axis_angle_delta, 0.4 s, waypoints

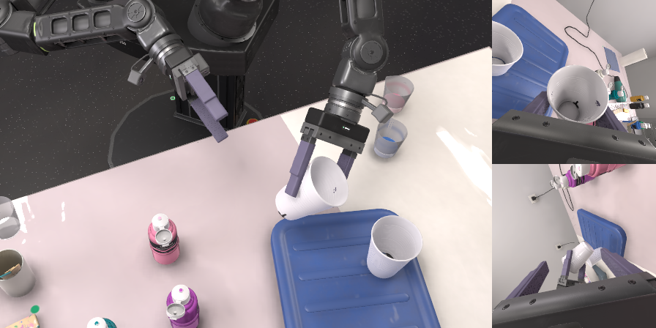R 440 291 998, 51 81 -28, -33 -12 -94, 110. L 494 491 956, 77 -4 -63, 40 -75 54, 77. Camera 1019 535 1753, -55 -18 -81, -36 93 4

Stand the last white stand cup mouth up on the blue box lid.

right position: 0.0 0.0 0.0
left position: 0.1 2.7 -5.7; rotation: 0.97 0.17 -0.15 21.2; gripper: 7.6
